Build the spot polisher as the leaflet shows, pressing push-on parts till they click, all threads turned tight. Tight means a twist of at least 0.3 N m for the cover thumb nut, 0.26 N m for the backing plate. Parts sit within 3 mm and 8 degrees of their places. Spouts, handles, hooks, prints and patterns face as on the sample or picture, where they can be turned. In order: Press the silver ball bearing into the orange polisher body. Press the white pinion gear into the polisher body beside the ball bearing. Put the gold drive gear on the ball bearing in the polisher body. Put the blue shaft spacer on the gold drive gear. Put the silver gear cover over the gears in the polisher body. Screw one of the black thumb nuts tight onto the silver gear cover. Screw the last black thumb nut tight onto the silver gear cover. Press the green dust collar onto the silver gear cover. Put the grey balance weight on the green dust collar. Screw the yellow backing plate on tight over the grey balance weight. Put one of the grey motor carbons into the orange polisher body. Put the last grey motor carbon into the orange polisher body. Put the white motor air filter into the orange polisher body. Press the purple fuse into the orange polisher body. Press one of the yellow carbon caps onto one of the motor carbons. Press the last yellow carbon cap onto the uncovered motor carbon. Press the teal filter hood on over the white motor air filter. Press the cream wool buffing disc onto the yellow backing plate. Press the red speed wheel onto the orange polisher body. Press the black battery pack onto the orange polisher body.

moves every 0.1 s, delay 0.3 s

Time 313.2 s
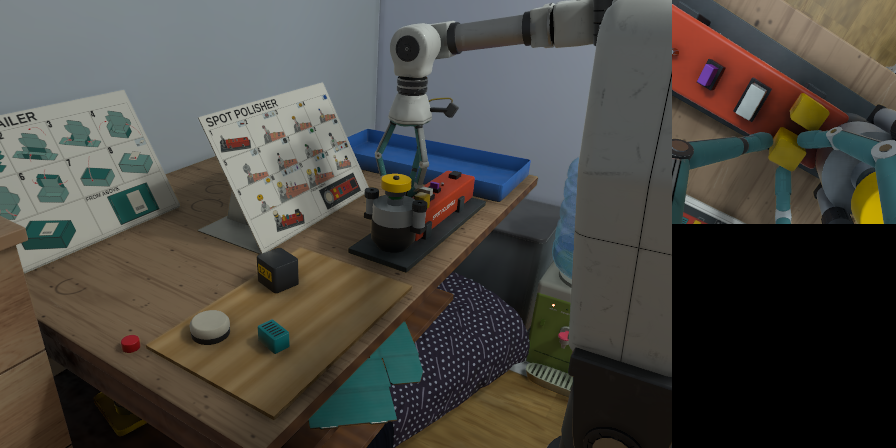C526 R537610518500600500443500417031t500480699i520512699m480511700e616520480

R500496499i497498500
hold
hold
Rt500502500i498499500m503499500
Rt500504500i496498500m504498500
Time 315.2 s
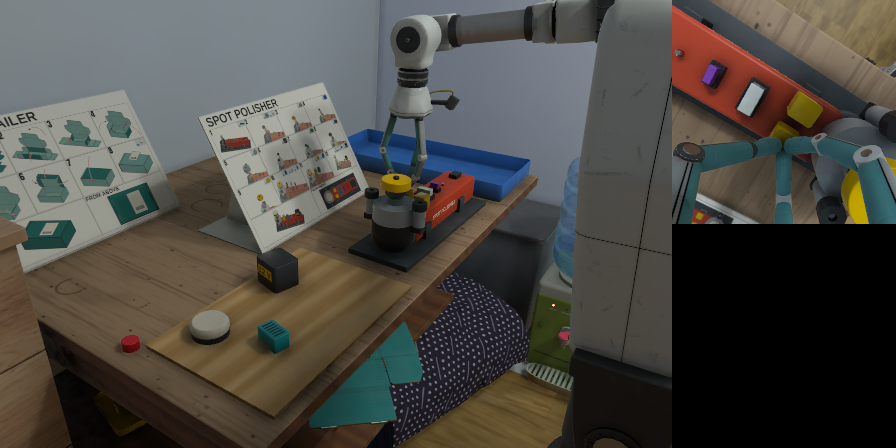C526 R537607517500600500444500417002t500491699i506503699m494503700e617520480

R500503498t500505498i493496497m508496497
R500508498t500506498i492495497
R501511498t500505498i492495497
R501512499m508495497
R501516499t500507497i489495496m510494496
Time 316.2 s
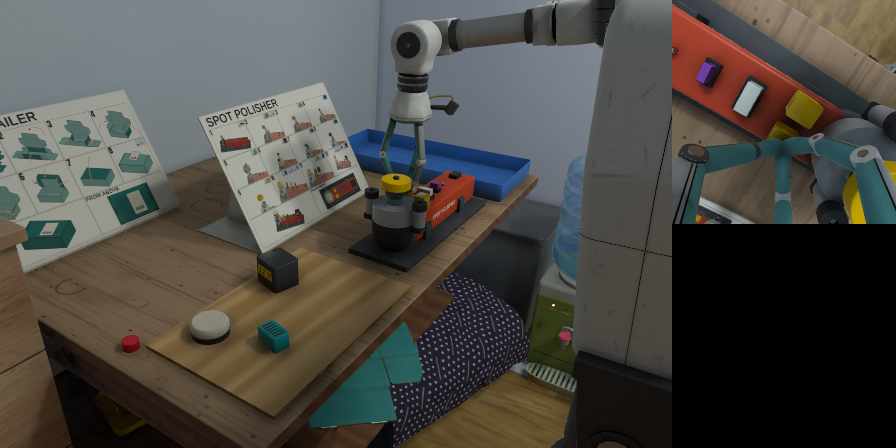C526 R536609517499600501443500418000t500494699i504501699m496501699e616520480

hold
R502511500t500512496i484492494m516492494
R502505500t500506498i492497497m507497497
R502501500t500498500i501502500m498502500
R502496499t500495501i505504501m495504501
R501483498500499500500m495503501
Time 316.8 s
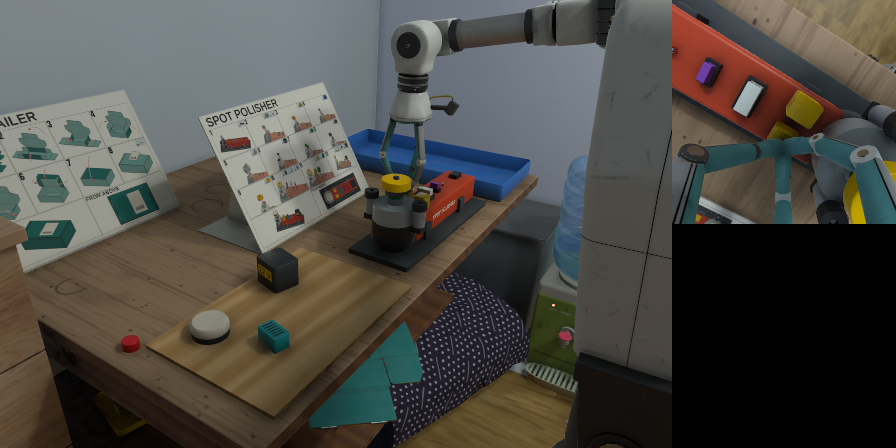C526 R536609517499600500443500418000t500494699i504501699m496501699e616521480

R500468497500497500500
R496452491500489500500
R492446483500480500500t500498500i502501500m498501500e500486500
R483451470501472500500t500492500i507504500m493504500
R476464458501467499500t500487500i511507500m489506500
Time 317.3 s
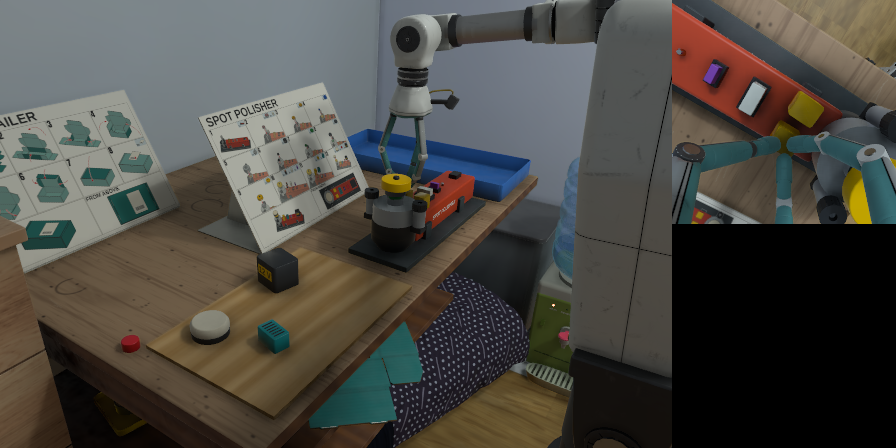C526 R537605518500600500444499417008t500489700i509505700m491505700e617520480

R471481450500464499500t500484500i514508500m486508500
R469494447500462499500t500485500i514508500m486508500
R469505448499460500500i509505500
R470511450499459500500
R472514453499459500500e478501504
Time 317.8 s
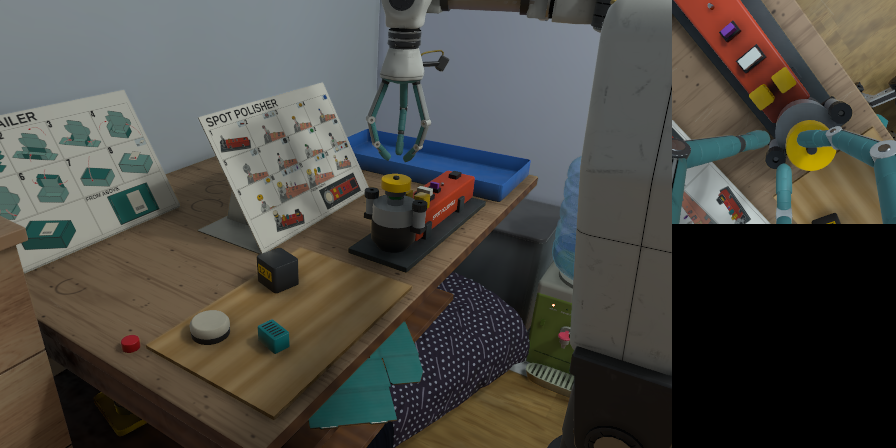C526 R529587505500600501482501402036t500475700i521512700m480512700e614515480

R473516454500460500500e476500504
R475516455500460500500
R475516456500460500500
R474515457499460501500
R475515457499460501500
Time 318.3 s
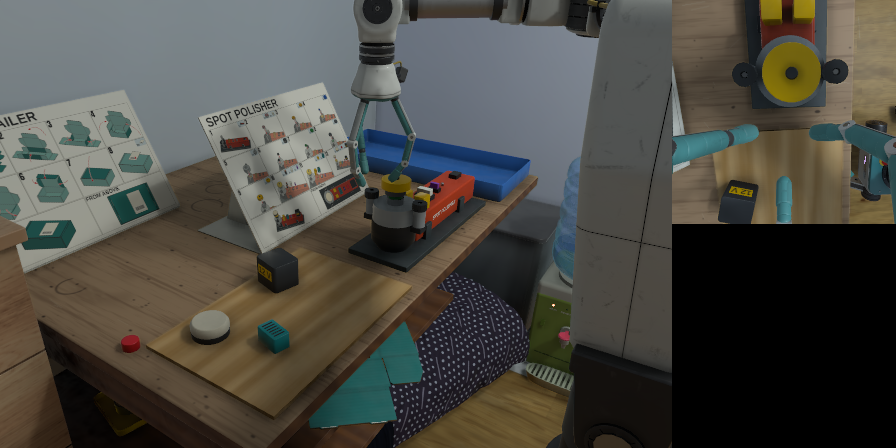C526 R514592482500600501548500413056t500466700i529517700m470517700e601515483

R475516456500459500500
R474516456500459500500
R474516455500459500500e462505498
R474516455500460500500e462504497
R473517453500460501500e458506494
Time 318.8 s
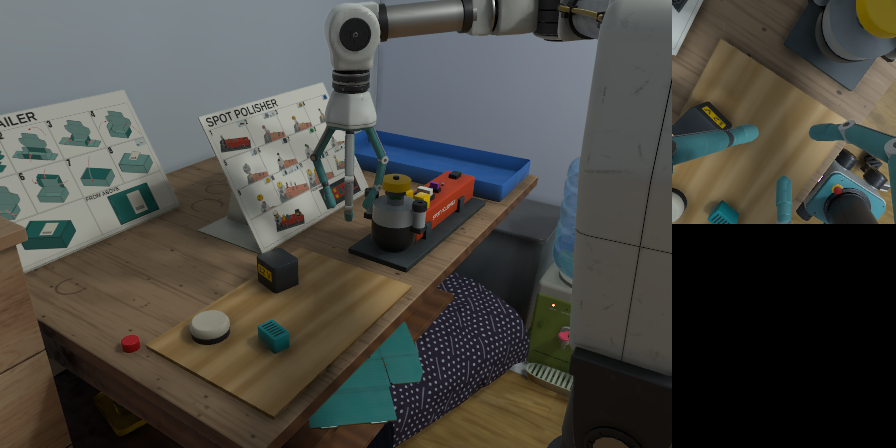C526 R504599465500600500588500452056t500466700i529517700m470517700e590517484

R471518451499460500500e455509492
R470519448499461500500e452510489
R469520447500462500500
R469520447500465501500
R471521450500469501500
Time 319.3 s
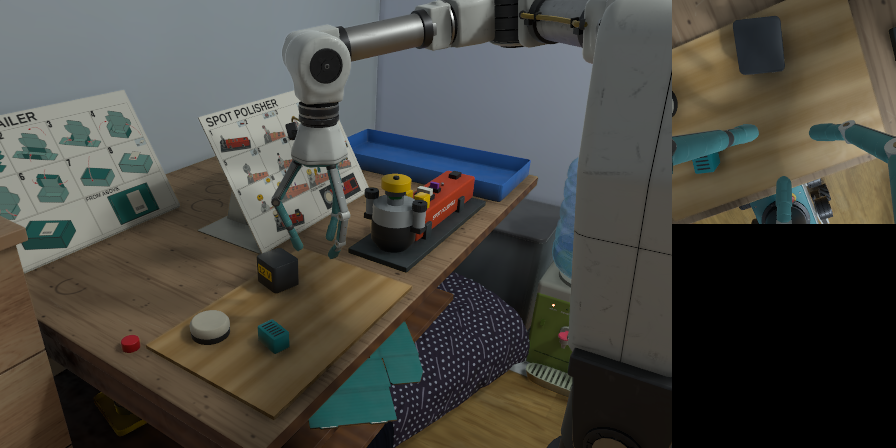C526 R491607445500600500599500513056t500466700i529517700m470517700e570519482

R478524461499477501500
R486525475500485501500
R494519488500492501500
hold
hold
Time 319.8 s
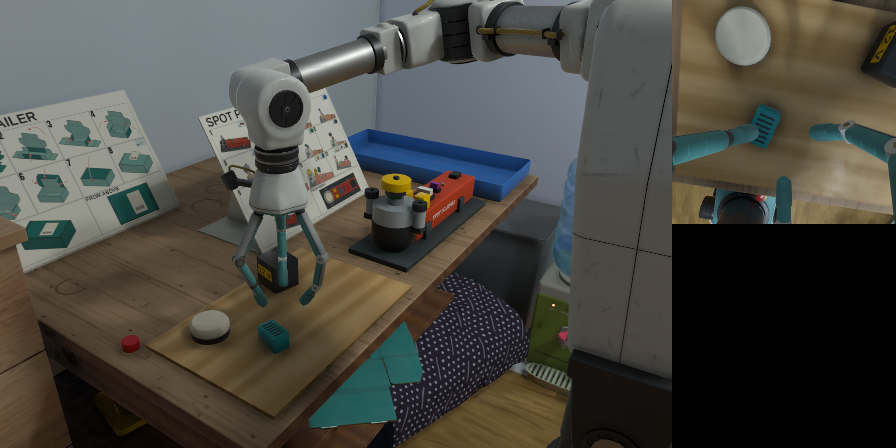C526 R478617424500600500580500560056t500466700i529517700m470517700e548525474

R500499499500500500500
hold
hold
R501507499
R501515499
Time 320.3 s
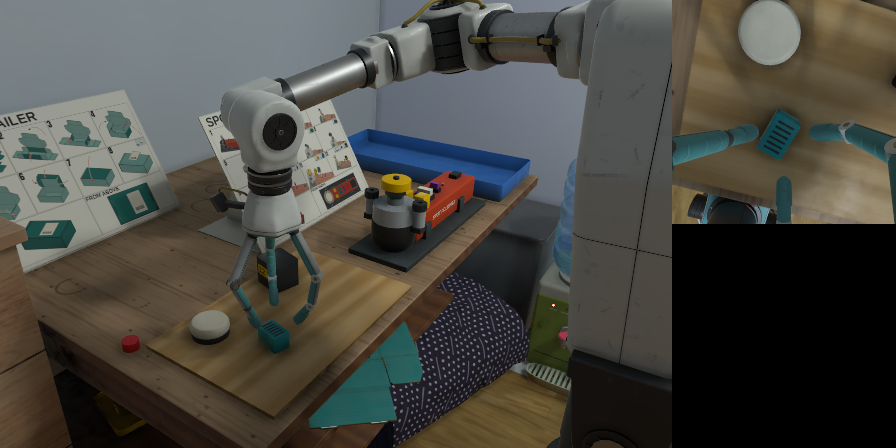C526 R476622421500600500576500565056t500466700i529517700m470517700e545528473

R501520499
R500517499t500503500i497498500m503498500
R500511498t500506500i495497500m505497500
R500505499
R500501499t500506500i495497500m505497500
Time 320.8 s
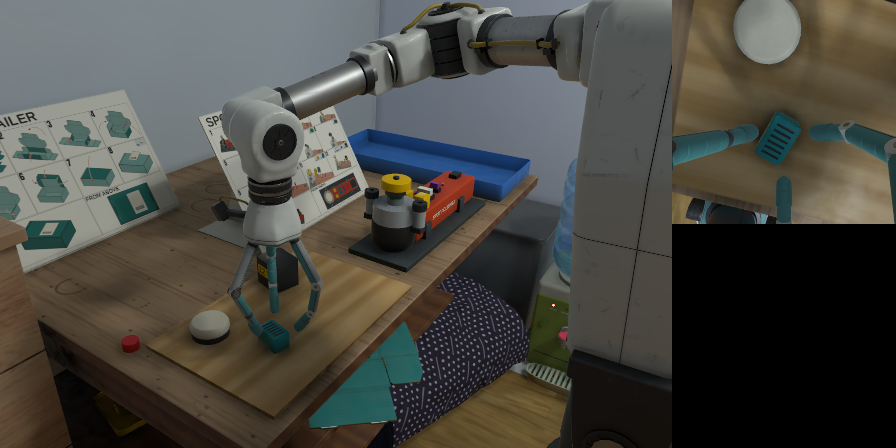C526 R476626421500600500576500565056t500466700i529517700m470517700e545530472

R500500499t500506500i495497500m505497500
Rt500506500i495497500m505497500
Rt500503499i497498499m503498499
Rt500507497i492495497m508495497
R500497499t500511496i487491495m513492495
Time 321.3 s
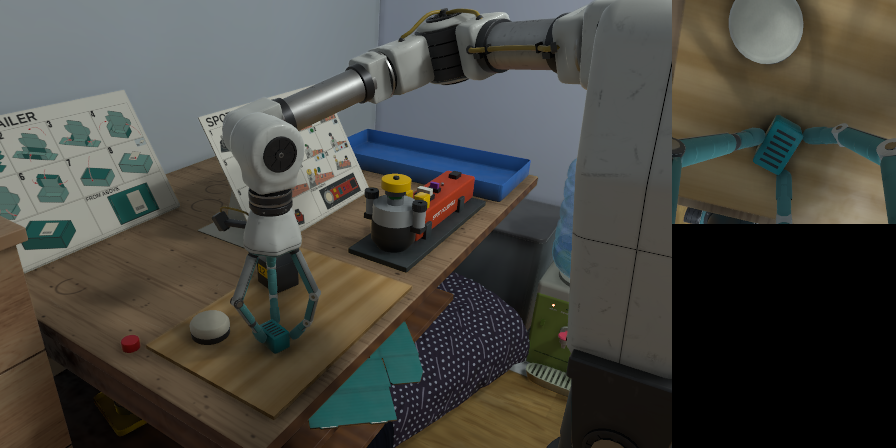C526 R476629421500600500576500565039t500474700i522513700m478513700e545532472

R500488499t500512497i487491496m513491496
R501475500i488491496
R506461507m510491497
R512452515500499500500e522473513
R520452528500498500500
R526458537
R532466544500497499500i490491496
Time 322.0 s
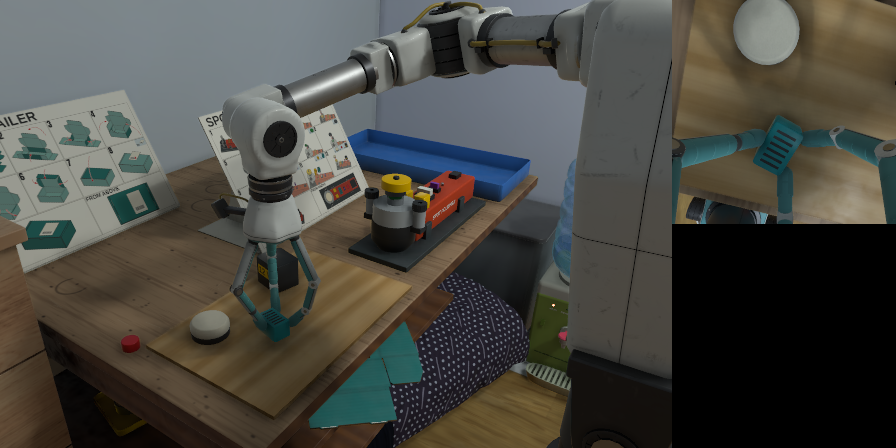C526 R477623422500600500576500565035t500475699i520513699m480513699e546528473

R534471548500497499500
R535475550500497499500
R535477550500497499500
R535478550500497500500i491490497m509490497e556491507
R535477550500497500500e555491504
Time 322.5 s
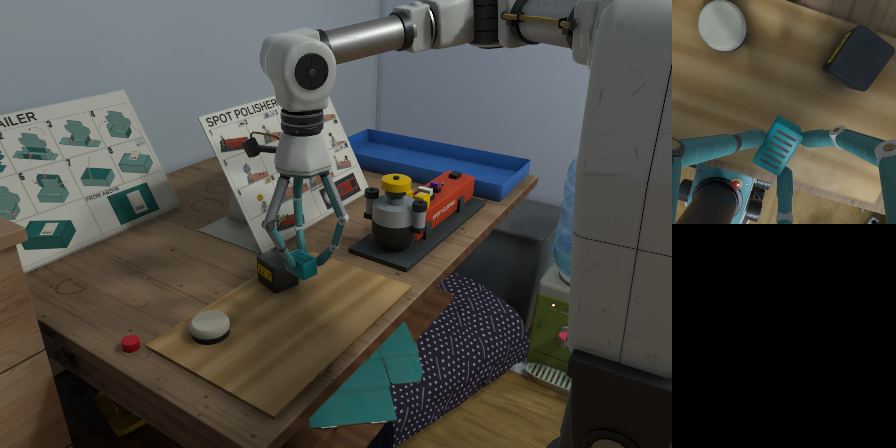C526 R488605438499600500574500568035t500475699i520512699m480512699e565519481

R535477550501496500500e552492501
R536477550501496499500
R535478550501496499500
R535478550500497499500
R535478550500497500500
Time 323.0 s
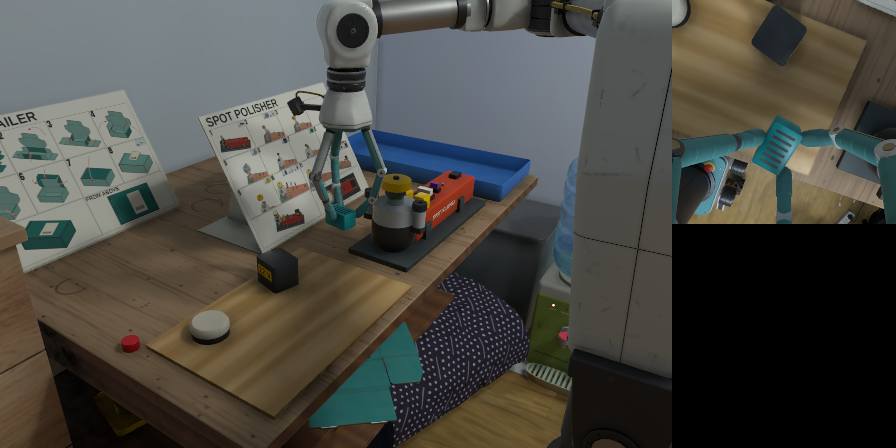C526 R504595461499600499570501571035t500474699i520512699m480512699e590515483

R536477550500497500500
R535477550501496500500
R535477550501496499500i492490497m508491497
R535478550501496499500
R536479551
